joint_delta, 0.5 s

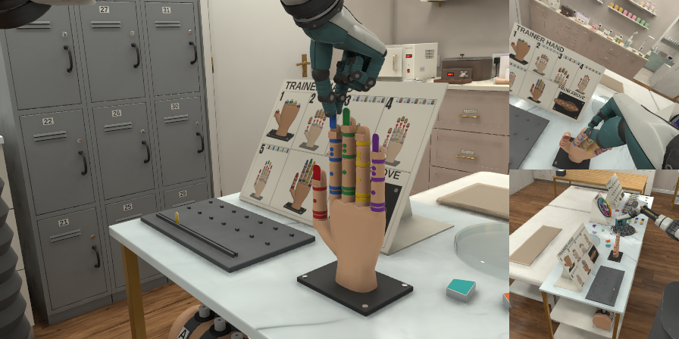R joints 31 59 56 77 -67 -24, 475 -639 256, 9 22 -97, 99 -8 7, 0, tips 15 39 124, 17 51 126, 7 45 63, -10 43 56, -22 42 51. Torso joints 453. Base. Camera 7 -1083 331, 58 78 -24, 80 -60 -5

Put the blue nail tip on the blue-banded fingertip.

R508490482493503485501t501509497i502491496m500499501r500499501l501500500
